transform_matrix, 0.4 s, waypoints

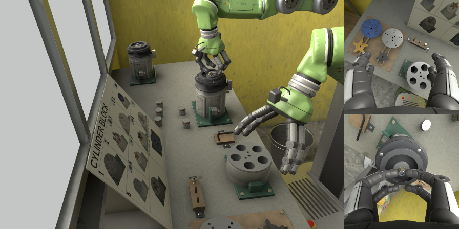R 515 -167 179, -15 -8 -98, 49 -87 0, 12, tips 19 -14 131, 18 14 131, -18 14 131, -18 -14 131. L 591 289 199, 54 9 -84, 21 -98 3, 126, tips 18 74 147, 18 -74 147, -18 -74 147, -18 74 147. Base. Camera 899 689 637, -19 -80 -57, -96 29 -8
right matrix: 0.861 0.486 -0.152 0.515 0.478 -0.874 -0.084 -0.167 -0.174 0.000 -0.985 0.179; gripper: 0.012; thumb: 0.019 -0.014 0.131; index: 0.018 0.014 0.131; middle: -0.018 0.014 0.131; ring: -0.018 -0.014 0.131
left matrix: 0.816 0.213 0.538 0.591 0.194 -0.977 0.093 0.289 0.545 0.029 -0.838 0.199; gripper: 0.126; thumb: 0.018 0.074 0.147; index: 0.018 -0.074 0.147; middle: -0.018 -0.074 0.147; ring: -0.018 0.074 0.147
base: 0.000 0.000 0.000

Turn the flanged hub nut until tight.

right matrix: 0.879 0.451 -0.156 0.514 0.444 -0.893 -0.078 -0.165 -0.175 0.000 -0.985 0.178; gripper: 0.013; thumb: 0.019 -0.015 0.131; middle: -0.018 0.006 0.131; ring: -0.018 -0.007 0.131
left matrix: 0.816 0.213 0.538 0.592 0.194 -0.977 0.093 0.289 0.545 0.028 -0.838 0.199
